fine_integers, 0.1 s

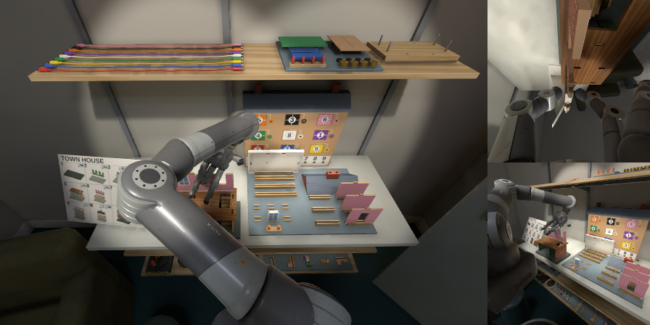R 644 111 232, 11 58 -81, -96 27 6, 23, tips 0 -24 175, 30 122 159, 0 22 178, -30 123 158. Base. Camera 18 132 890, 68 -21 -70, -30 -96 0
64368,11064,23159,-15645,20963,5715,2320,0,-2426,17536,3034,12222,15930,0,2225,17799,-3034,12338,15786,0,0,0

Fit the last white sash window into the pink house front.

64339,11089,24468,-15653,20961,5709,2410,0,-2528,17531,3034,12544,15690,0,2239,17793,-3034,12389,15742,-7,1,-3
